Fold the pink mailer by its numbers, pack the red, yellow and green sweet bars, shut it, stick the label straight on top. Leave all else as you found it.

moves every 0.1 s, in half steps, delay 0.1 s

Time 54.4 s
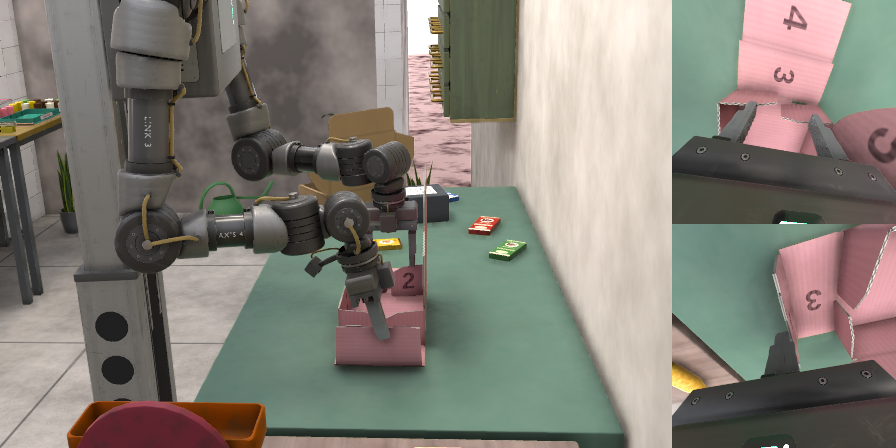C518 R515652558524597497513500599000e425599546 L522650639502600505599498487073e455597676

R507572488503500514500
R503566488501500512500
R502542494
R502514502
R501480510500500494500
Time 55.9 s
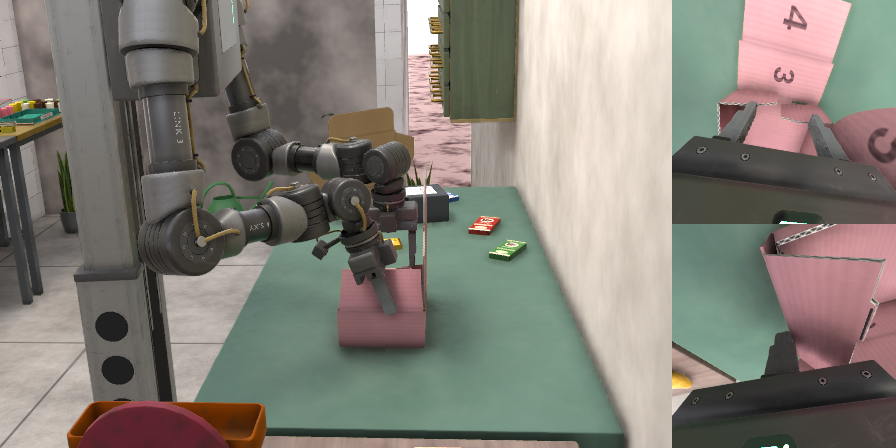C518 R519647575535593495519498598000e440596529 L522650639502600505599498487073e455597676

R500496498
L496520504
hold
hold
R501500490505510490540e504488468
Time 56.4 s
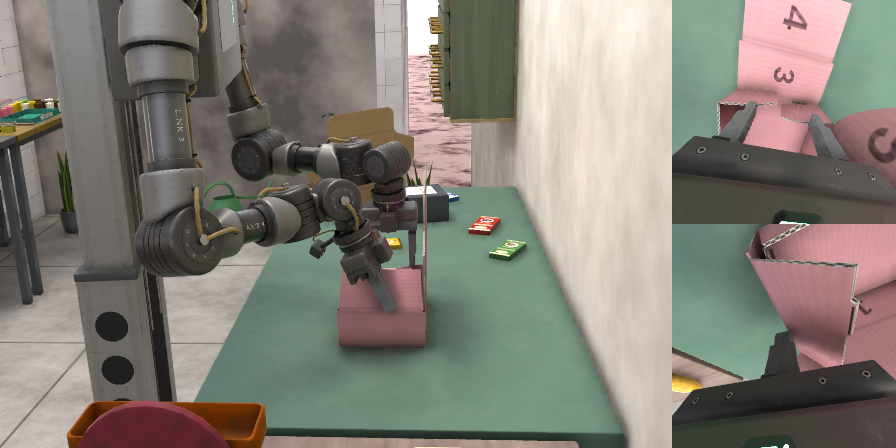C518 R518646575541591497525492596000e440595525 L522650639502600505599498487073e455597676

R501498480511518481540e501482452
R500502470515524477540e486482455
R497508476515524479540
R499520490515520481540
R503528512513516485531
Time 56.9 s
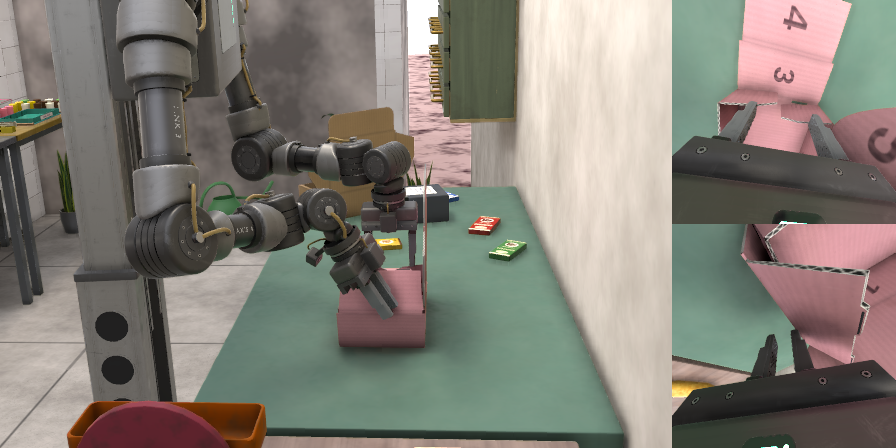C518 R518646570553585498537479591028e438592517 L522649639502600505599498487073e455597676

R508520540507510490500
R513506563500504498500
R512506579492490508500
R508512575483480513500
R501530556479472517500
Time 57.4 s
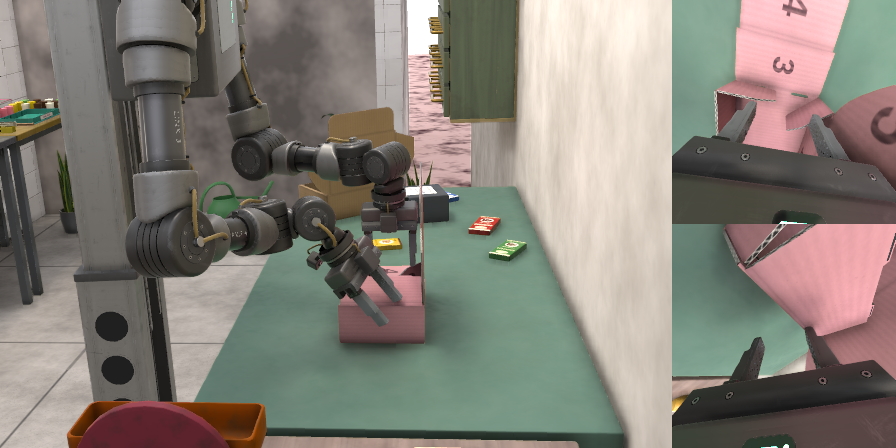C518 R519648578559581498541472587058e438595527 L523650639503600505599497489074e455597677

R498546530479470519500
R494556492479472519500
R491560475481472519500
R490558471483472519500
R491552475485476519500 L494518500502502508500
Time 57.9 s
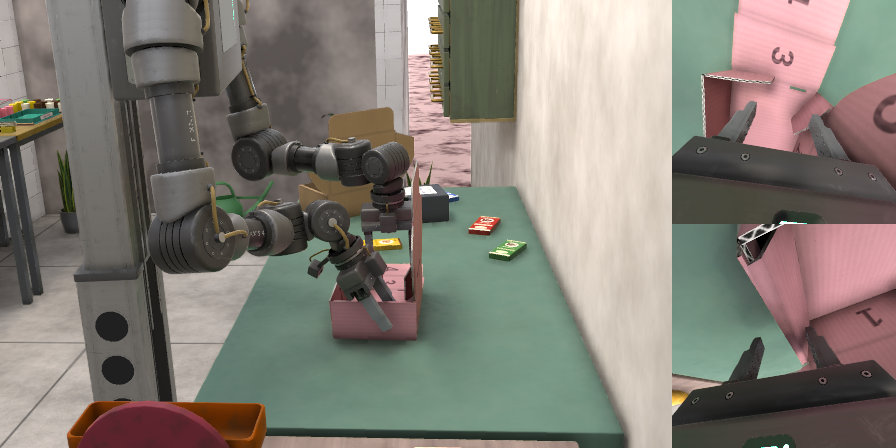C518 R519656584549587497523491597060e443596531 L523650639504600505599496489074e455597678

R491546477485484515500
R489542475 L498518502
R489540475 L498518504
hold
hold
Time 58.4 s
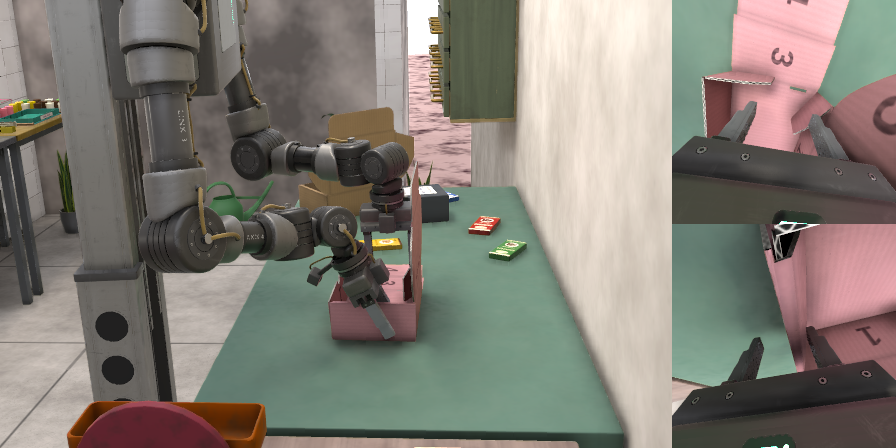C518 R519659584546589500512494599061e440596531 L522650639504600504599497487074e455597677

R489538475487498509460
R489536475485498511460
R489536475485500511460
R492538469485500511460
R492538463485500509467
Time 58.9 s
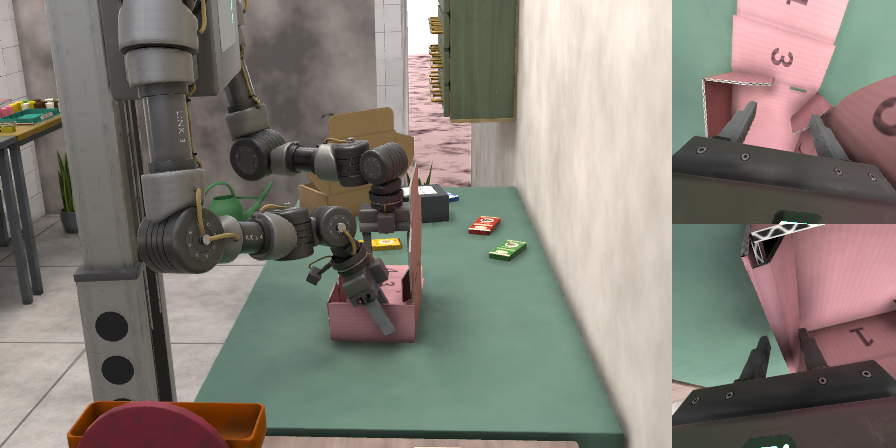C518 R518659585546589501511493599033e440597532 L522650638504600503599497486073e455597676

hold
hold
hold
hold
hold
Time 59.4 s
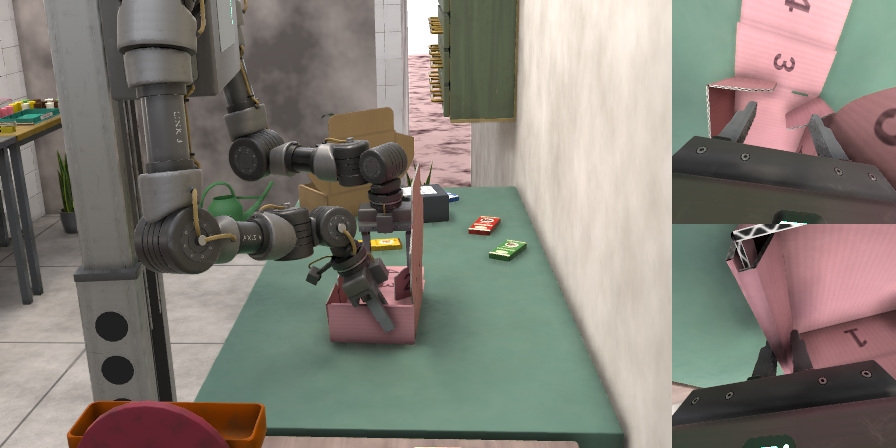C518 R518659585546589503511491599019e438597532 L521650638503600503599497485073e454597676

R492538465483500509500
R492538465487498509500
R492536465
R492536467485498509500
R492538467481500509500
